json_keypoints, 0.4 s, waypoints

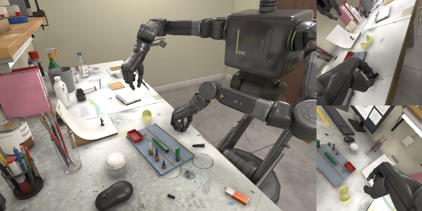R 550 -216 187, 0 0 -100, 97 26 0, 7, tips 15 31 124, 15 62 125, 7 44 74, -10 40 66, -21 39 60. L 438 -42 15, 0 0 -100, -66 75 0, 6, tips 15 -35 124, 24 -56 125, 6 -57 125, -10 -43 56, -22 -41 52. Base. Camera 898 478 511, -48 -73 -48, -82 57 -4
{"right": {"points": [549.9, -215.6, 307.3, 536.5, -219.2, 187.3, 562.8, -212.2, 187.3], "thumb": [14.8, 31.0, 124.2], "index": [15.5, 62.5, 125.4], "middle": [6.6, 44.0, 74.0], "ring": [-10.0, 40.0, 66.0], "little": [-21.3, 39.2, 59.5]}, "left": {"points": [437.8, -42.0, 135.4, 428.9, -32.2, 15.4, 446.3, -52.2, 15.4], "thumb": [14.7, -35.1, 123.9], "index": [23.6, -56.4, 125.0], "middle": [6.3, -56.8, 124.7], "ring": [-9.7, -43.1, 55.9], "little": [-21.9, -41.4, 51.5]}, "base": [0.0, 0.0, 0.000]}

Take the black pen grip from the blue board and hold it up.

{"right": {"points": [549.7, -215.5, 307.6, 536.4, -219.1, 187.6, 562.6, -212.2, 187.6], "thumb": [14.7, 30.9, 124.3], "index": [15.3, 62.8, 125.4], "middle": [6.6, 43.9, 74.0], "ring": [-10.0, 40.0, 65.6], "little": [-21.0, 39.3, 59.6]}, "left": {"points": [438.5, -42.4, 163.9, 432.0, -34.9, 43.9, 445.1, -50.0, 44.0], "thumb": [15.9, -43.5, 120.9], "index": [22.7, -51.7, 123.3], "middle": [5.9, -53.3, 123.3], "ring": [-9.8, -43.3, 55.3], "little": [-21.7, -41.4, 51.4]}, "base": [0.0, 0.1, 0.000]}
